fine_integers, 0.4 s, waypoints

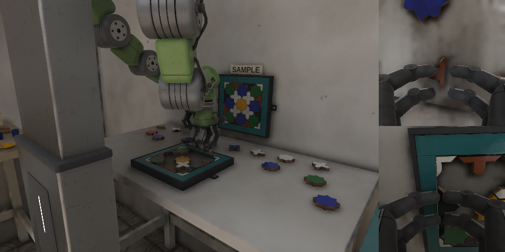R 365 -33 47, 0 0 -100, -100 0 0, 3, tips 18 -10 130, 18 9 130, -18 9 130, -18 -10 131. L 588 216 26, 0 0 -100, -22 98 0, 17, tips 18 16 131, 18 -16 130, -18 -16 131, -18 16 131. Base. Camera -309 -590 362, 70 66 -25, 68 -73 -1
36511,-3271,4699,-22198,22213,67,288,1843,-982,12987,1842,906,13015,-1842,934,13037,-1842,-964,13080,58785,21637,2641,3488,-31209,-3,1655,1842,1645,13098,1842,-1610,13012,-1842,-1611,13059,-1842,1643,13058,0,0,0

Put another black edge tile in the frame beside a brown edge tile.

36549,-3340,4468,-22197,22211,69,0,1843,-549,12726,1842,149,12561,-1842,-11,12444,-1842,235,12282,58764,21683,2487,3490,-31216,-2,1660,1842,1637,13098,1842,-1546,13002,-1842,-1545,13049,-1842,1577,13047,4,0,0
